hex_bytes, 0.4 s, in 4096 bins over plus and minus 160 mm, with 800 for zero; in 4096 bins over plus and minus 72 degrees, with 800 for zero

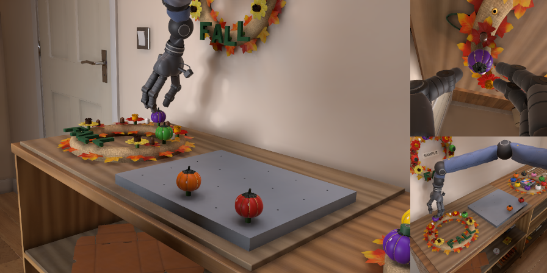R -144 246 1440, -27 94 23, -58 3 -81, 53, tips 0 -38 177, 15 37 178, -15 37 178. Camera 372, 1 24 97, 100 -3 0

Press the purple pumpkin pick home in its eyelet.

83B7F97F0800800800B9680087680080078B801800792801
